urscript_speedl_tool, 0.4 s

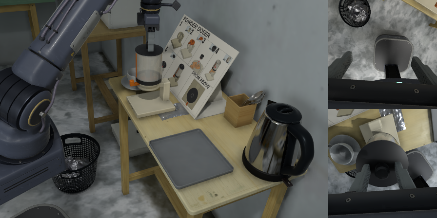R -27 475 1082, 0 100 -1, 17 -1 -99, 46. L -307 404 1101, 0 100 0, 70 0 -71, 110. Base. Camera 742, 3 57 82, 100 -5 0

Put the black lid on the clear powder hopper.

speedl(in_tool([-0.001, 0.001, -0.042, 0.00, 0.00, 0.00]), a=5) # right
rq_move(149) # right
speedl(in_tool([0.000, 0.000, 0.000, 0.00, 0.00, 0.00]), a=5) # left
rq_move(0) # left
set_base([0.000, 0.000, 0.000])
